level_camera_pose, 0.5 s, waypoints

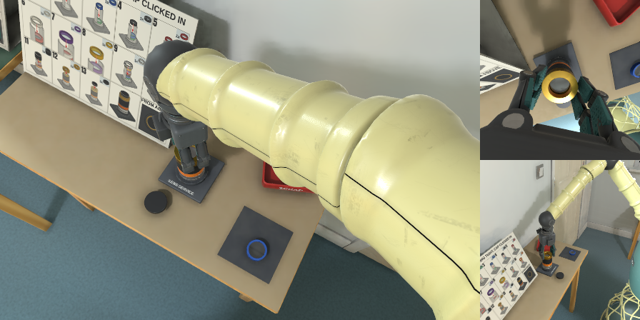R -52 610 292, 1 100 0, 39 -1 -92, 55. Camera 1460, 7 91 41, 100 -8 0
R487652323501600500539499408055

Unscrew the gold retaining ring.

R487653323501600500600499498045
